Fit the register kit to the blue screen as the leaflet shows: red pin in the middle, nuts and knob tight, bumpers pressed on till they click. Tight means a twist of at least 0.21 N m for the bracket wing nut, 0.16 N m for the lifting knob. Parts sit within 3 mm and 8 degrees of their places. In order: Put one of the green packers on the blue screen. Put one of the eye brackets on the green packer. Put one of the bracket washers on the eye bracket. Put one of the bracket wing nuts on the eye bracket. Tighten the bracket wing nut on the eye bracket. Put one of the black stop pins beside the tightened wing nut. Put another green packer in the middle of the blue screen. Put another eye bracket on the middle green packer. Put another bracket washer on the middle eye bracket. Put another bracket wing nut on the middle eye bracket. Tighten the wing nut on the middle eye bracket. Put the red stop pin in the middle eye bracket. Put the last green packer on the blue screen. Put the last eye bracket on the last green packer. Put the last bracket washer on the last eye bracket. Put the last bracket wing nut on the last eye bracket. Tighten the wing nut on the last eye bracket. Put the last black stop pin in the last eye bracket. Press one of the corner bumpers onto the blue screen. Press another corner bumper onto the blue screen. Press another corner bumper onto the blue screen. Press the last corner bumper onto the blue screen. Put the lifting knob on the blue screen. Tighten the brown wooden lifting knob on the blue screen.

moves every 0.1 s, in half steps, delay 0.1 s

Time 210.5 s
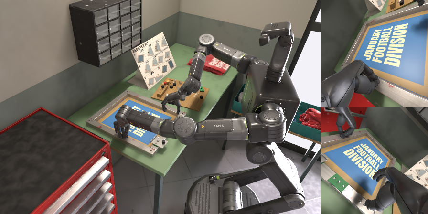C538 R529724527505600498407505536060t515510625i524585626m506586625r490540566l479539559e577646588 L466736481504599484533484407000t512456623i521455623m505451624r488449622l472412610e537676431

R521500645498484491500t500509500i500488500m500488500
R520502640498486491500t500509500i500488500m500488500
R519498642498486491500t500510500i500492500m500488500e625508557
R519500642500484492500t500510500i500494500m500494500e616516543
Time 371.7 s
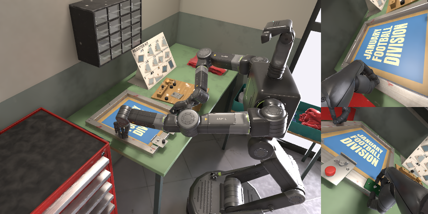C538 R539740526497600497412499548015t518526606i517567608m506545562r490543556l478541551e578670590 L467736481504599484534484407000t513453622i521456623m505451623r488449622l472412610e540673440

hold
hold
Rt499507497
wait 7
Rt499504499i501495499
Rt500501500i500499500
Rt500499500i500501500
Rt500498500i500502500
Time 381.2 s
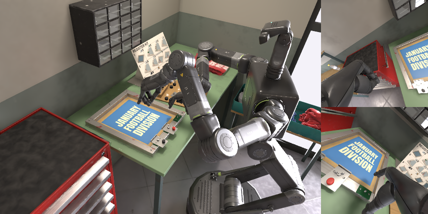C538 R539722526497600497412499548096t515488623i524602625m506606625r490540566l478539559e578660592 L500646443500600500598500482000t513452621i521455623m505449625r488449622l472412610e555642380

B500499530
B500498546
B501498553
B501498549
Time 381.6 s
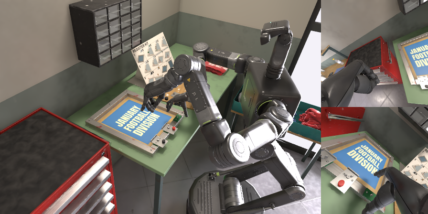C538 R535722517497600496408499539096t515488623i524602625m506606625r490540566l478539559e570660588 L505646431500600500600500491000t513452621i521455623m505449625r488449622l472412610e563642375

B500499533
B500499514
R502498502
L503496505
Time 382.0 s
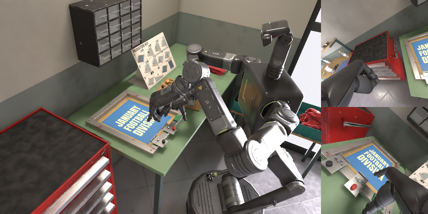C538 R533722509498600496405499532096t515488623i524602625m506606625r490540566l478539559e559660581 L509646420500600500600500499000t513452621i521455623m505449625r488449622l472412610e574642369

hold
hold
R508498524500474498500t500503501i500501500m500499500
R511498549501448496500t500508501i500495500m500493500
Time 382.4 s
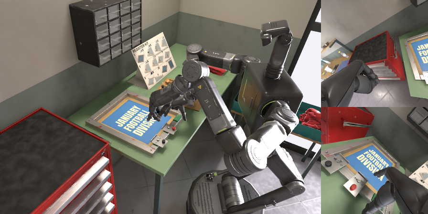C538 R533722510498600496405499531096t515488623i524602625m506606625r490540566l478539559e559660581 L509646421500600500600500499000t513452621i521455623m505449625r488449622l472412610e574641369

R515498570499428496500t500513501i500490500m500488500
R516498574499422494500t499512500i500489500m500488500e612474617
R518498577501420494500t499511500i500490500m500488500e615470600
R516496574503420494500t500512500i500489500m500488500
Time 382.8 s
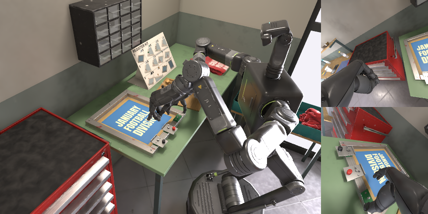C538 R535722522503600497401503485076t515502624i524592626m506594625r490540566l478539559e575657600 L509646421500600500600500499000t513452621i521455623m505449625r488449622l472412610e574641369

R515496568503424494500t500514500i500489500m500488500
R513496562501428496500t500513500i500490500m500488500e576478541
R513498562503432496500t500511500i500489500m500488500
R513498562502432498500t500509500i500488500m500488500
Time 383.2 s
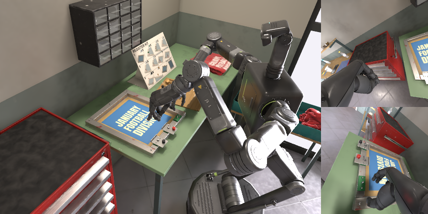C538 R538722535507600502420507440047t515517624i524579626m506579625r490540566l478539559e593652613 L509646421500600500600500499000t513452621i521455623m505449625r488449622l472412610e574642369

R514498562504432499500t500509500i500487500m500488500
R514498562504428499500t500509500i500493500m500490500
R516498564506424499500t500503500i500494500m500495500
R518498567506420499500t500504500m500497500
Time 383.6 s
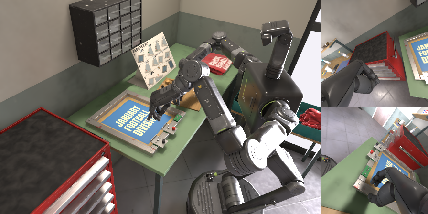C538 R540722548506600508455510411023t515527625i524566626m506565625r490540566l478539559e601651616 L509646421500600500600500499000t513452621i521455623m505449625r488449622l472412610e574642369

R519498571506418499500t500503499i500496499m500498499
R519498571506418499500t501511497i499494498m500494498r500500498l500500499e496496499
R519498571506418499500t500502500i500499500m500499500r499500500l501500500
R519498571508416502500t501506498i500497499m500497499r500500499l501500499
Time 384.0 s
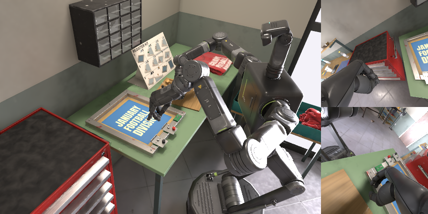C538 R544722562500599513506513401011t515534623i523560625m506561624r490540565l478539559e603653617 L509646421500600500600500499000t513452621i521455623m505449625r488449622l472412610e574642369

R518500573507418503500t499496501i501503500m500503501r500500501l500500501
R520500573507416503500t500497501i500503500m500502501
R520504573506418503500i500503501l500500501
R519514571506420503500e498498500
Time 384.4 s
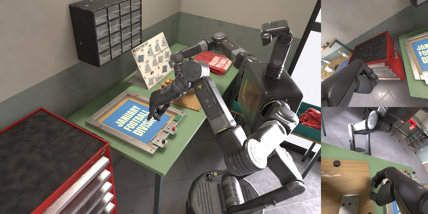C538 R547722575490599514556517419016t515532624i524562625m506562625r490540566l478539559e602652617 L509646421500600500600500499000t513452621i521455623m505449625r488449622l472412610e574641369

R518526565505430505500e500498500
R512534545506452503500
R508536524504474501500
R502526509
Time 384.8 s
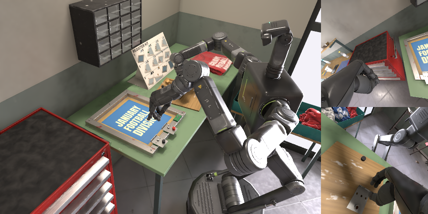C538 R549727586483598510583520447017t515531624i524562625m506563625r490540566l479539560e602653617 L509646421500600500600500499000t513452621i521455623m505449625r488449622l472412610e574641369

hold
hold
hold
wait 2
R501498496
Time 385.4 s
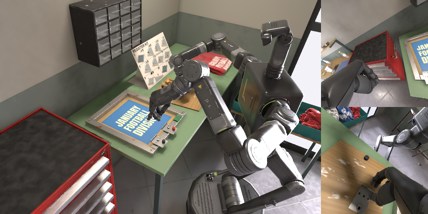C538 R549730587483598511584520449017t515531624i524562625m506563625r490540566l479539560e601653616 L509646421500600500600500499000t513452621i521455623m505449625r488449622l472412610e574641369

hold
R501496496
R500496498
hold
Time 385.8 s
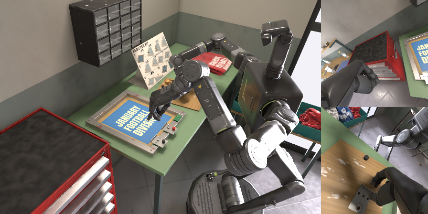C538 R549730586483598511584520449017t515531624i524562625m506563625r490540566l479539560e601653616 L509646421500600500600500499000t513452621i521455623m505449625r488449622l472412610e574641369

hold
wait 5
R504518499500498502500
R506538499
R506546499
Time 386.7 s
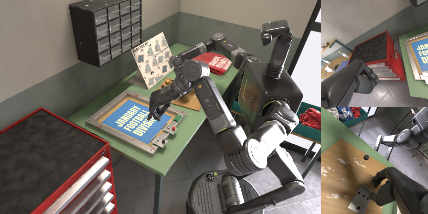C538 R549732586482598510584521450017t515531624i524562625m506563625r490540566l479539560e601653616 L509646421500600500600500499000t513452621i521455623m505449625r488449622l472412610e574641369

R504536501
R502526500
R502518500
R500512498
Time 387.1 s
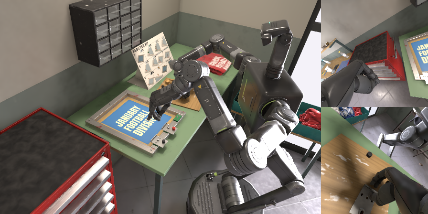C538 R549739587482598510584521450017t515531624i524562625m506563625r490540566l479539560e600656616 L509646421500600500600500499000t513452621i521455623m505449625r488449622l472412610e574641369

R502506498
R500504500
Ri500502501
hold
hold
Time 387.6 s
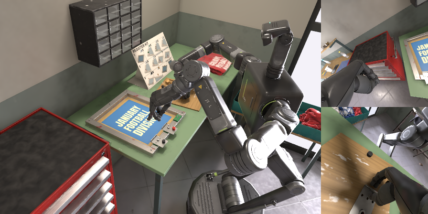C538 R550740586482598510584520450016t515531624i523561625m506562625r490540566l479539560e599656616 L510646421500600500600500499000t513452621i521455623m505449625r488449622l472412610e574641369

Rt500505500i500497500m500495500
Ri500496500
Rt500505500m500495500
Rt500505500i500496501m500495500
Rt500504500i501497501m500495500
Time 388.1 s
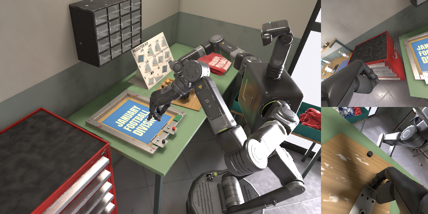C538 R550740586482598510584520450006t515535624i523556625m506557625r490540566l479539560e599656616 L509646421500600500600500499000t513452621i521455623m505449625r488449622l472412610e574641369

Rt500505500i501496501m500495500
Rt500502499i500499499m500499499
Rt500507497i499498498m500498498r500500499l500500499
Rt501513495i499496497m499496497r500500497l500500497
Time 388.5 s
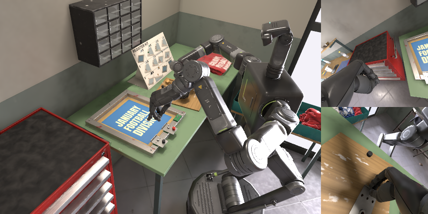C538 R549740586482598510584521450002t515537625i524553626m507554625r490540566l479539560e599656616 L509646421500600500600500499000t513452621i521455623m505449625r488449622l472412610e574641369

Rt501514495i499495498m499495497l501500497
Rr500500497
Rt502512496r500500497l501501498
Rm500495498l501500498
